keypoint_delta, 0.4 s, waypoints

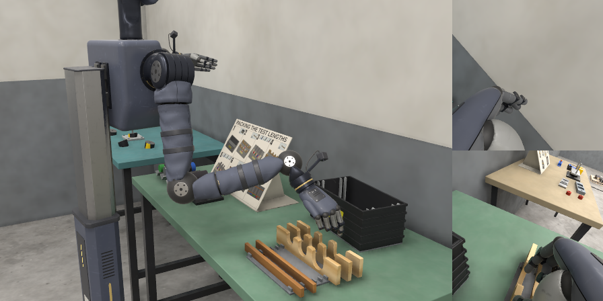R 296 536 1132, 30 94 16, 47 0 -88, 21, tips 15 22 124, 15 72 126, 6 43 74, -10 40 66, -21 39 60. L -63 127 1958, 96 24 -17, -18 1 -98, 96, tips 15 12 123, 21 -106 124, 4 -106 125, -13 -107 122, -28 -104 102. Base. Camera 637, 0 26 97, 100 1 0

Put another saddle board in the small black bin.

R501549503498500504502500496t500500500i500500500m500500500r500500500l500500500 L499500500 B500500500
